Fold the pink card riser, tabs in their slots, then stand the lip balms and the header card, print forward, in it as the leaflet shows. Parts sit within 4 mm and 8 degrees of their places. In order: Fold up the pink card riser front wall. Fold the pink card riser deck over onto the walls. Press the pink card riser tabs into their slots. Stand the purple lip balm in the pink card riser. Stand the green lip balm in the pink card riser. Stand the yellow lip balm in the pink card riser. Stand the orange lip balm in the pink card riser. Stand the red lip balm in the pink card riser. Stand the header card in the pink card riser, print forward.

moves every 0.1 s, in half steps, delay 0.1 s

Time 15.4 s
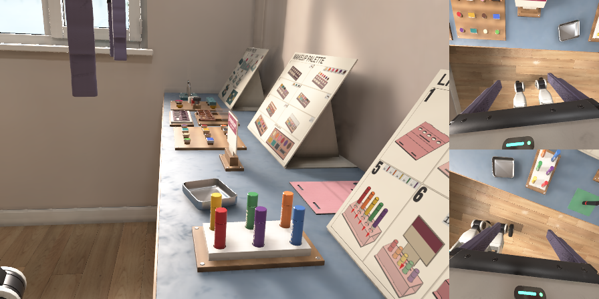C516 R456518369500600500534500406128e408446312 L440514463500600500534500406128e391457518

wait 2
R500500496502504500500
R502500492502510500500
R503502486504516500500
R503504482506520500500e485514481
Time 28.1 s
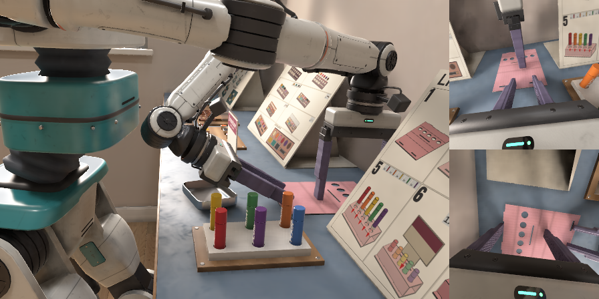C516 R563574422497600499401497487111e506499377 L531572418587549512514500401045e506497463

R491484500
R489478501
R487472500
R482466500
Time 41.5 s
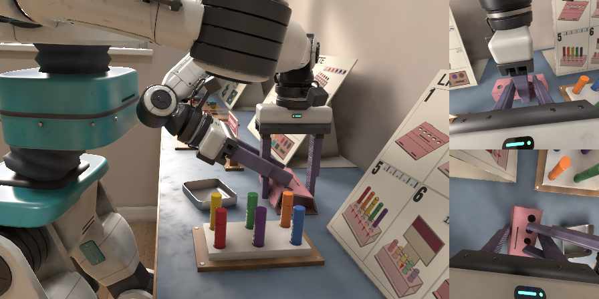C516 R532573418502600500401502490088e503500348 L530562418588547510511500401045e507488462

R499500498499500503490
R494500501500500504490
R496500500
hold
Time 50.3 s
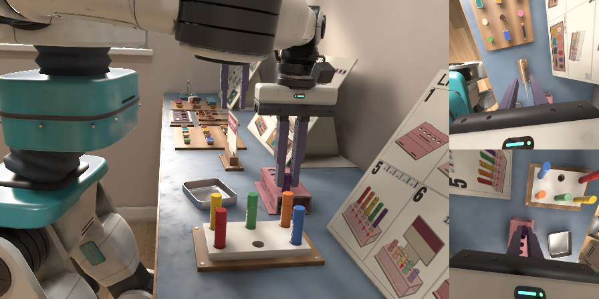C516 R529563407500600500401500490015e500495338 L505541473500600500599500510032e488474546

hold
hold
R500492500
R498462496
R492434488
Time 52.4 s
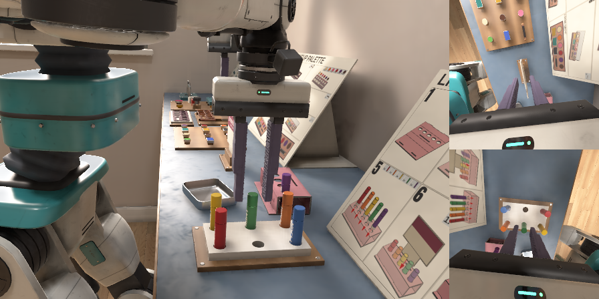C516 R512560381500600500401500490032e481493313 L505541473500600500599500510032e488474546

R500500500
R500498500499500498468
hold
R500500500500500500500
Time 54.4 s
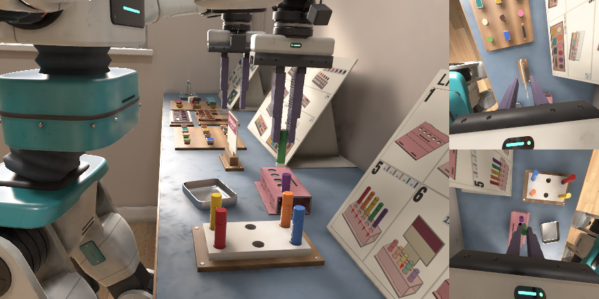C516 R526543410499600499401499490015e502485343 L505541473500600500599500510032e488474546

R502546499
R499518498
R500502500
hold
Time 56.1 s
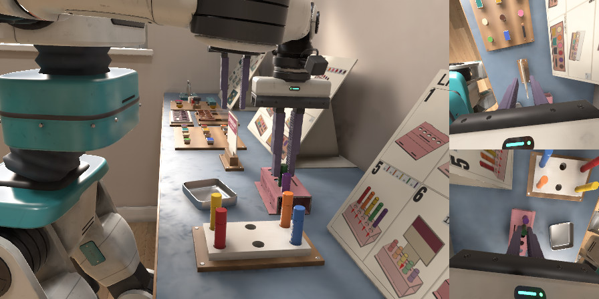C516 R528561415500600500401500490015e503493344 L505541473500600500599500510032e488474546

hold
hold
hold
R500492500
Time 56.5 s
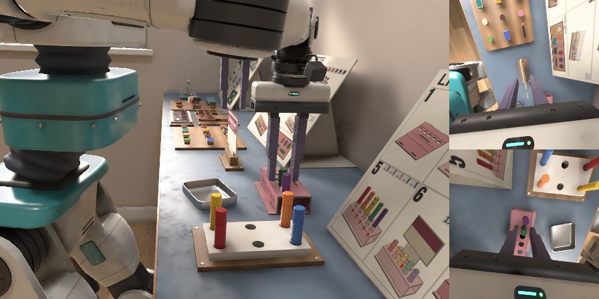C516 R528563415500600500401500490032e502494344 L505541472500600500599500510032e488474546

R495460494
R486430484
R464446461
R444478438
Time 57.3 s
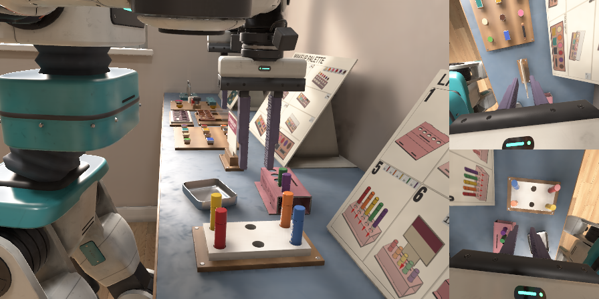C516 R512552396501600501401501490032e493490326 L505541472500600500599500510032e488474546

R431504424
R437502430
R460502457
R486502484
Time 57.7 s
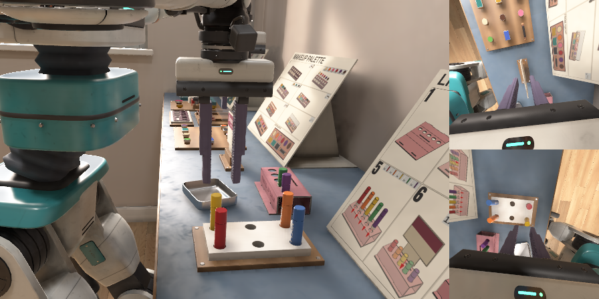C516 R499552381501600501401501490032e478490310 L505541472500600500599500510032e488474546

R499502498497502504500
hold
hold
R500508496
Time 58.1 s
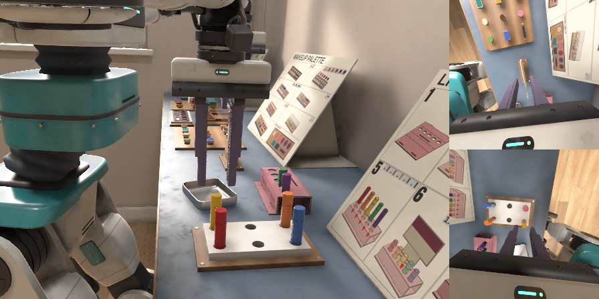C516 R498552381500600500400500491032e477490309 L505541473500600500599500510032e488474546

R502518490
R503538492e489510492
R501552497e493516494
R500538500e496514497
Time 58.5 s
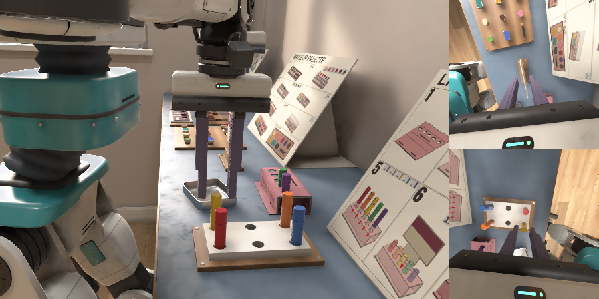C516 R498558379500600500400500490032e475491308 L505541472500600500599500510032e488474546

Re500504500
hold
R500498500500500500468
hold
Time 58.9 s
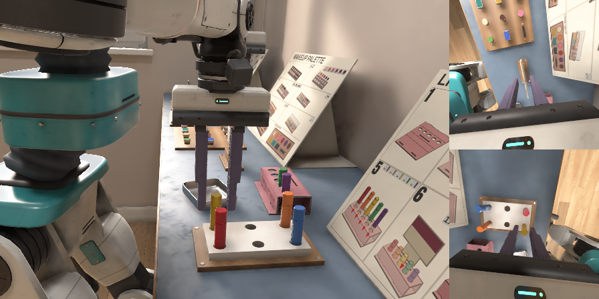C516 R498562379500600500400500490032e475493308 L505541473500600500599500510032e488474546

R500500500
hold
hold
hold
R500494500
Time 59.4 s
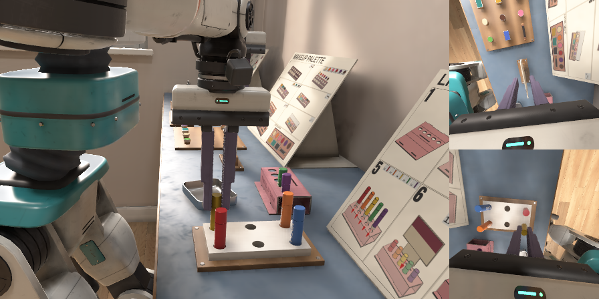C516 R498562379500600500400500490015e475493308 L505541473500600500599500510032e488474546

R500456500
R504418503
R513410518
R524428537500500500500
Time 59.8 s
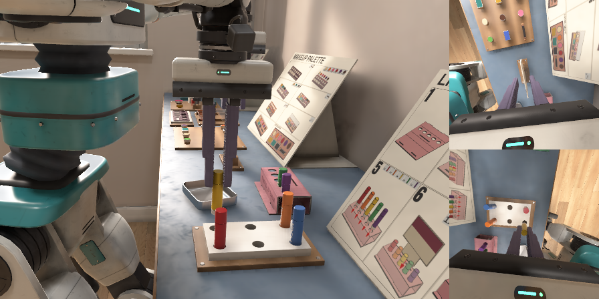C516 R499550380500600500400500491015e476489308 L505541472500600500599500510032e488474546

R541460560
R556490578
R560502587
R560504587e560494580
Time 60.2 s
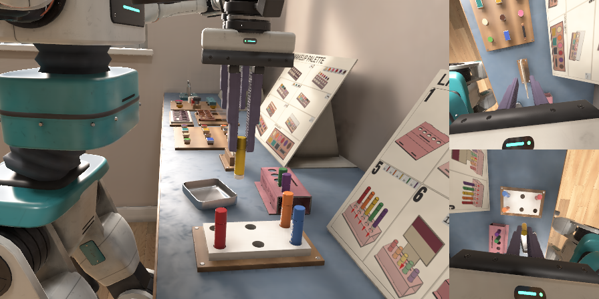C516 R509543394499600500400499491015e488485320 L505541473500600500599500510032e488474546

R560504587e551492580
R562502586
R562504586
R558508581
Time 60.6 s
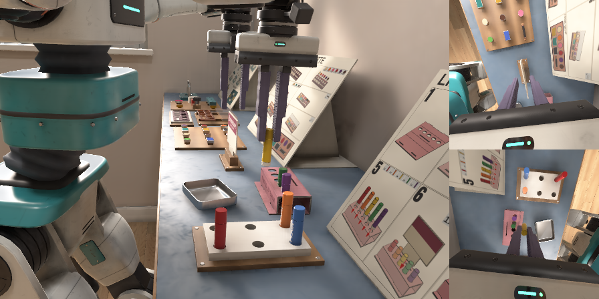C516 R522543413499600499400499491015e500484339 L505541473500600500599500510032e488474546

R536536549
R515560517
R503546501
R499516498 L500500500
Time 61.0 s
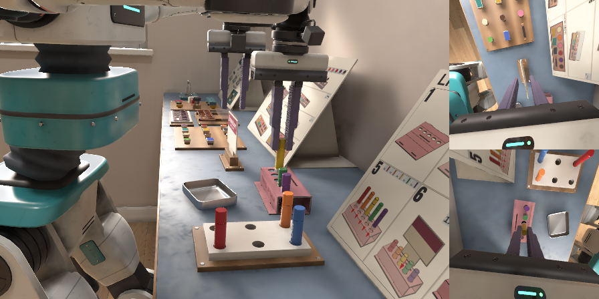C516 R528552422500600500400500491015e505487351 L505541472500600500599500510032e488474546

hold
hold
R502506499
R503512501
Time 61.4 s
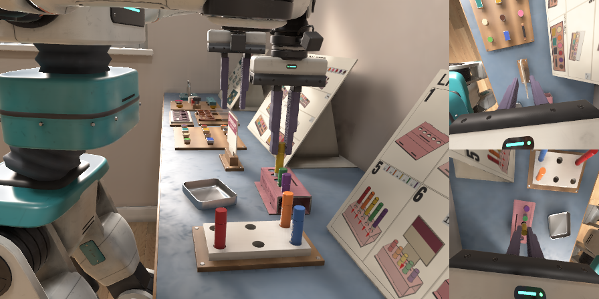C516 R528552421500600500400500490015e505488350 L505541473500600500599500510032e488474546

R501516502
R501518502
R500512500
hold
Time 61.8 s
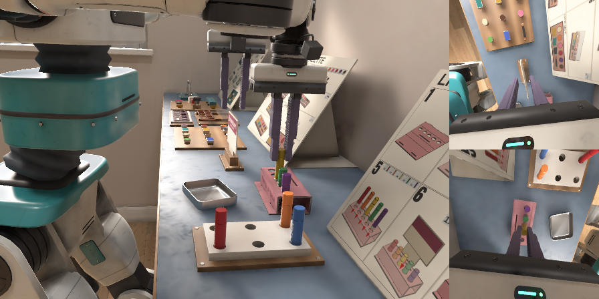C516 R528555422500600500400500491015e505490350 L505541473500600500599500510032e488474546

hold
R500522500
R500542500
R500536500
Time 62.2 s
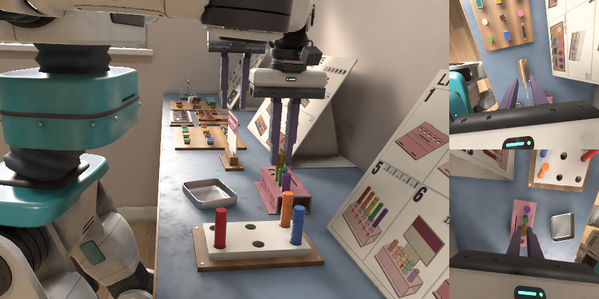C516 R528559421500600500400500491015e504491350 L505541473500600500599500510032e488474546

R500516500500500500517
R500506500
hold
hold
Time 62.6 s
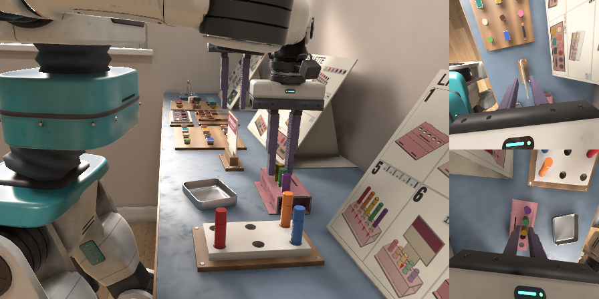C516 R528563421500600500400500491022e504493350 L505541473500600500599500510032e488474546

R499492498
R498458492
R498428477
R494444441
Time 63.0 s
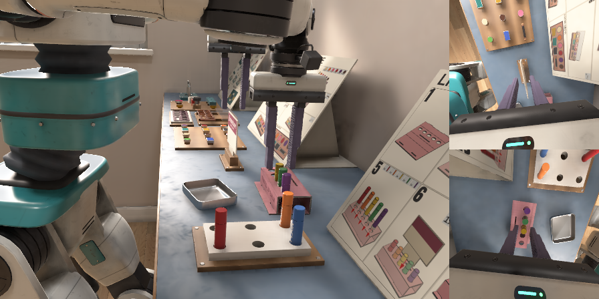C516 R528559421500600500400500490032e504492349 L505541473500600500599500510032e488474546

R491480409
R490500394
R490504394
R491502396
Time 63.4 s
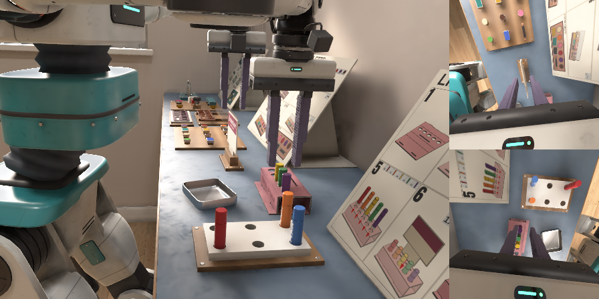C516 R526552404500600500400500491032e498488334 L505541473500600500599500510032e488474546

R490502403
R494502439
hold
R500500500498498501500
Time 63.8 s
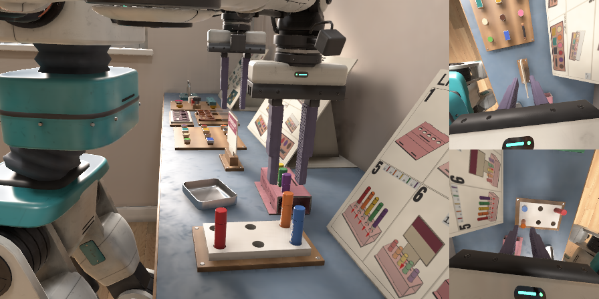C516 R524552385500600501400500491032e488489319 L505541472500600500599500510032e488474546

hold
hold
R505508496
R507518492
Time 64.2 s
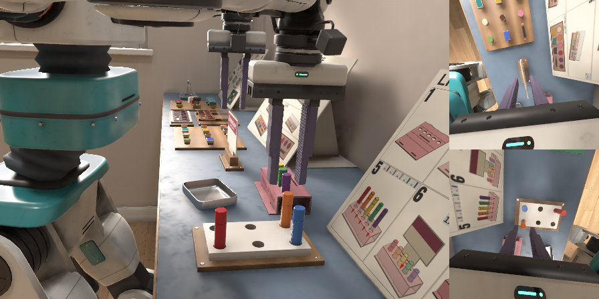C516 R525552384500600500401500490032e488489319 L505541473500600500599500510032e488474546

R506538493
R504552498
R500538500
hold
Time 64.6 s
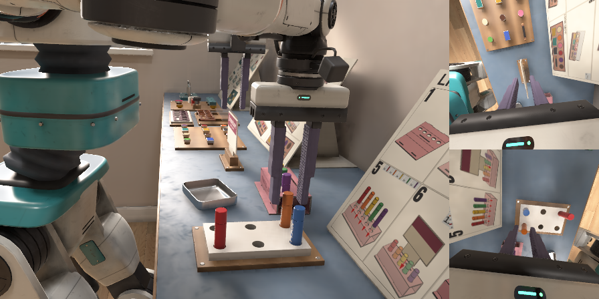C516 R526561383500600500401500490032e487492319 L505541473500600500599500510032e488474546

R500500500
R500500500500500500468
hold
hold
hold
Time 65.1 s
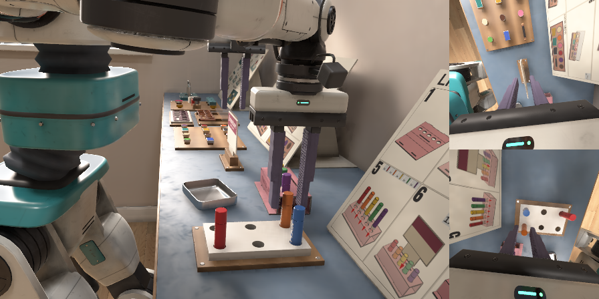C516 R526562383500600500401500490032e487493319 L505541473500600500599500510032e488474546

hold
hold
R500492500
R500460500
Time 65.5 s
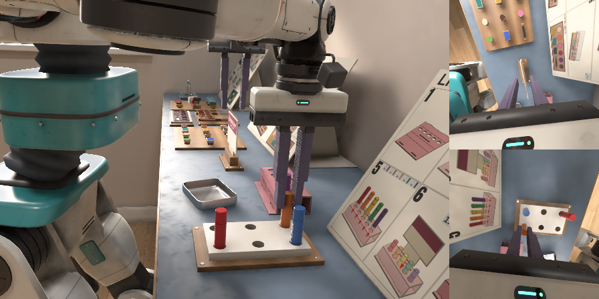C516 R525562383500600500401500490015e487493319 L505541473500600500599500510032e488474546

R501424502e501462497
R501412513e510456507
R501424530e519460522
R503456558e537480547
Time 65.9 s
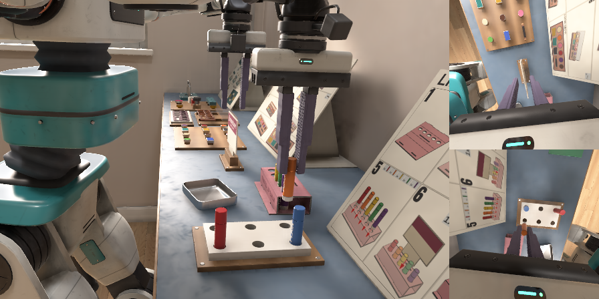C516 R526546385500600500401500490015e488486319 L505541473500600500599500510032e488474546

R503484582e547494562
R505502595e545496572
R505506595 L500502500
R505502595
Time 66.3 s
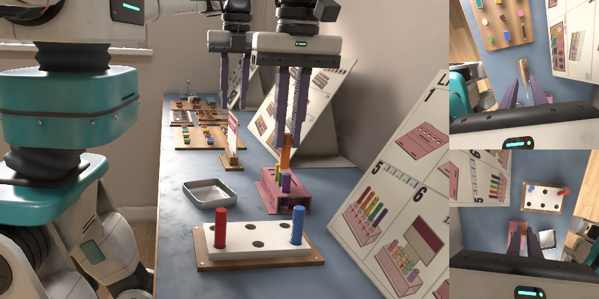C516 R526543403500600499401499490015e497483332 L505541473500600500599500510032e488474546

R503500596
R503504596
R504510589
R503536554
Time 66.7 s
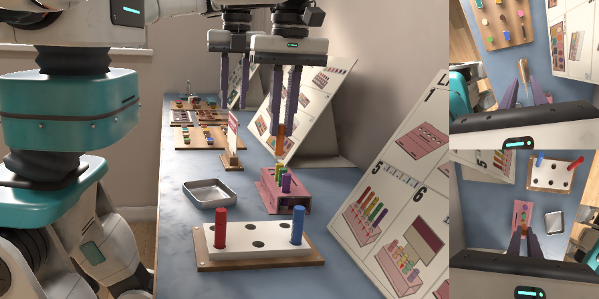C516 R527544424499600499401499490015e505483351 L505541473500600500599500510032e488474546

R501558517
R500544500
hold
hold
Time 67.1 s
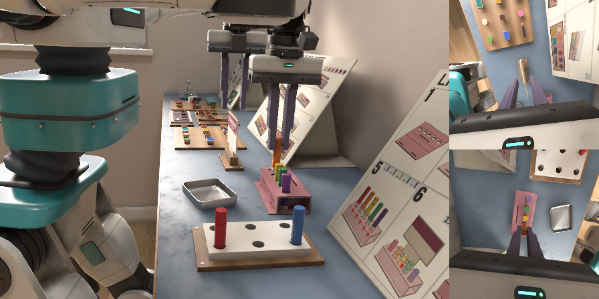C516 R527552428500600500401500490015e506487357 L506541472500600500599500510032e488474546

R500500500
hold
R502506499
R500512500
R500516500
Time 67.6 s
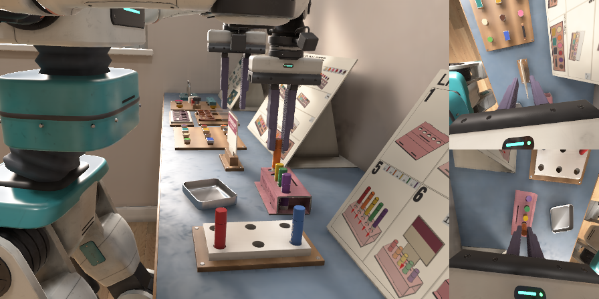C516 R527553428500600500401500490015e506487356 L505541473500600500599500510032e488474546

R500518500
R500512500
hold
R500500500
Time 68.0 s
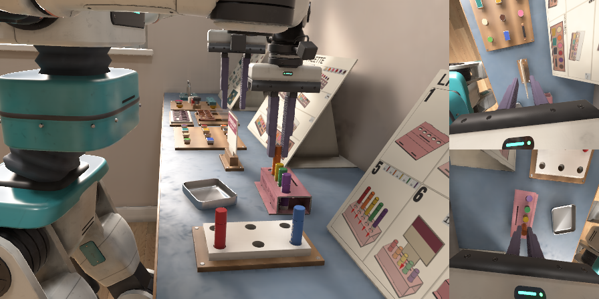C516 R527556428500600500401500490015e506489357 L505541473500600500599500510032e488474546

hold
R500504500
R500524500
R500540500
R500534500
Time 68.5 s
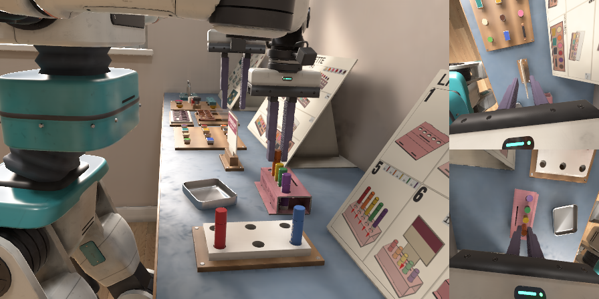C516 R527558428500600500401500490015e506490357 L505541473500600500599500510032e488474546

R500516500502500499517
R500504500
hold
hold
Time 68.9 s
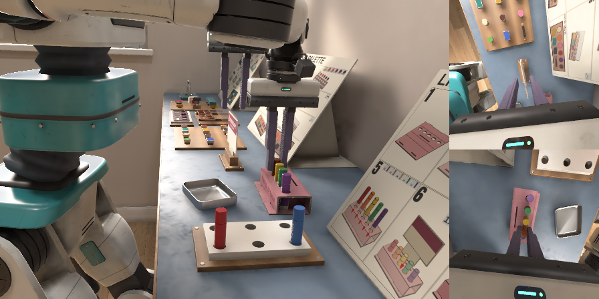C516 R527563428500600501401500490015e506493356 L505541473500600500599500510032e488474546

hold
hold
R500494500
R497460495
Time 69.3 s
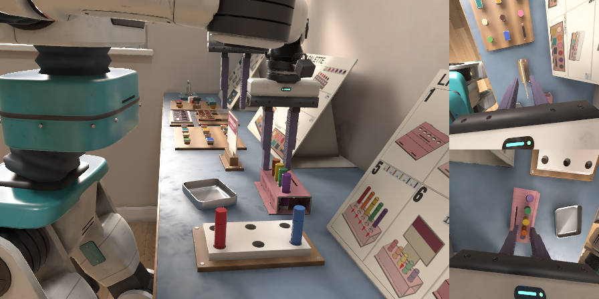C516 R527563428500600501401500490032e506493356 L505541473500600500599500510032e488474546

R492430482
R478446453
R467478425
R460496410498502501500
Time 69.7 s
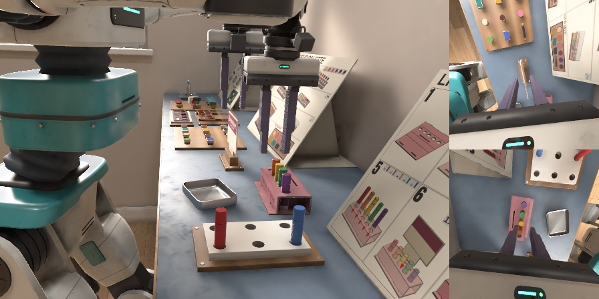C516 R524552421501600501401501490032e505488351 L505541473500600500599500510032e488474546

R458500409
R458502409
R458502409
R458502409
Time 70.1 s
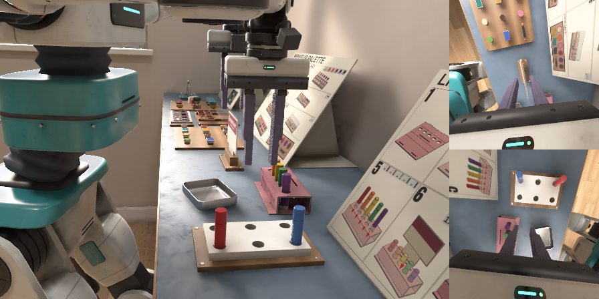C516 R515552402501600500400501491032e497488331 L505541473500600500599500510032e488474546

R458504409
R458504409
R459502411e420494427
R459502411e411494431
